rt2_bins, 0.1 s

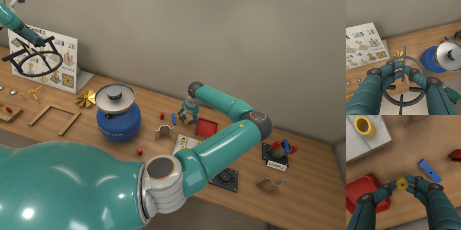R 519 -329 760, 2 1 -100, 52 85 2, 17, tips 0 -22 146, 12 13 147, -12 12 146. L 493 257 1129, 41 -22 -89, -49 -87 -1, 0, tips 0 8 145, 12 -7 146, -12 -7 146. Camera -40 -218 1502, 62 -4 -79, 9 -99 11

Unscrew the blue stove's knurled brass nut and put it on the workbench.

0 128 128 124 128 128 128 251 128 128 128 128 128 128 128 128 128 128 128 128 128 128 128 255 128 128 128 128 128 128 128 128 128
